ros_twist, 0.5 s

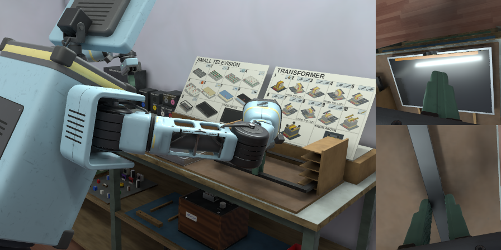R 610 -312 851, 0 0 -100, -100 0 0, 19. L 511 232 1047, -8 -32 -94, 39 86 -33, 0. Base. Camera -438 -994 1353, 69 67 -28, 70 -71 3

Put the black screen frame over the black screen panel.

right_twist: {linear: {x: -0.155, y: -0.001, z: 0.007}, angular: {x: 0.01, y: 0.00, z: 0.00}}
right_gripper: {position: 0.009}
left_twist: {linear: {x: 0.000, y: 0.000, z: 0.000}, angular: {x: 0.00, y: 0.00, z: 0.00}}
left_gripper: {position: 0.000}
cmd_vel: {linear: {x: 0.000, y: 0.000}, angular: {z: 0.000}}
